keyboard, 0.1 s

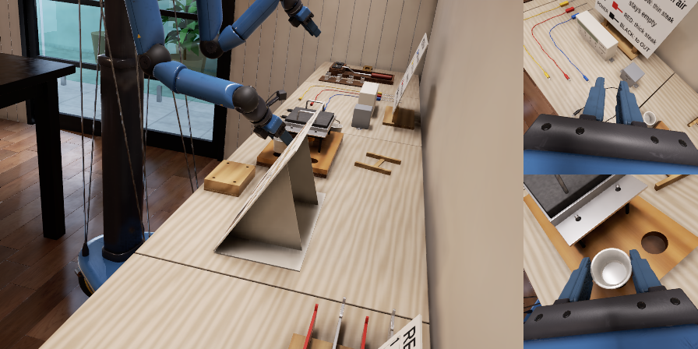R 116 520 1550, 56 65 52, 68 1 -74, 55. L 230 252 2079, 69 64 35, 45 0 -90, 21. Base. Camera 603, 4 38 92, 100 -10 0

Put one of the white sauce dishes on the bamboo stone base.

R> f1 x9
